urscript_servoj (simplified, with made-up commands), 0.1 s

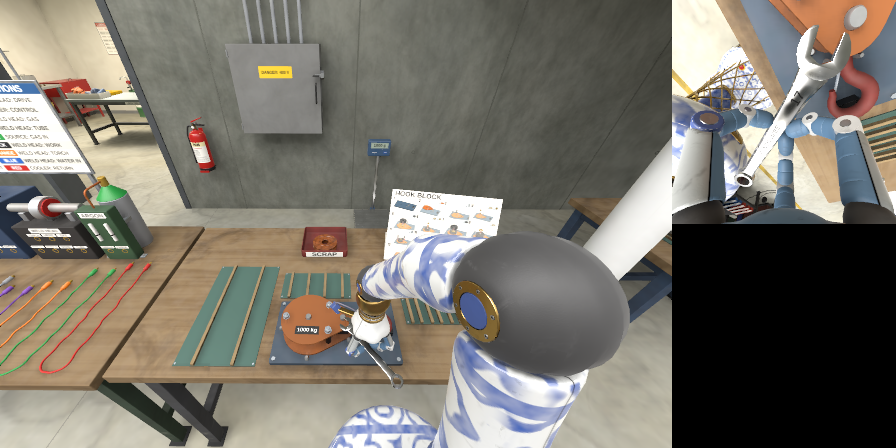R joints -4 7 10 137 -4 36 72, 351 66 105, 1 -2 -100, 58 -81 2, 12, tips 0 -21 133, 6 7 129, -9 8 130. Torso joints 578. Base. Camera 26 151 745, 80 0 -60, -1 -100 0
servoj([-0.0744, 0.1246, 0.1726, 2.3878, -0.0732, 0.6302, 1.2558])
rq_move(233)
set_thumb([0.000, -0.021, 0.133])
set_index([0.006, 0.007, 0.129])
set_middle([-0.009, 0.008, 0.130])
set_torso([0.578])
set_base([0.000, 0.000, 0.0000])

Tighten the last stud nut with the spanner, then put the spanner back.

servoj([0.0155, 0.1769, 0.1076, 2.3096, -0.0669, 0.6529, 1.1609])
rq_move(255)
set_thumb([0.000, -0.015, 0.130])
set_index([0.006, 0.003, 0.128])
set_middle([-0.008, 0.004, 0.128])
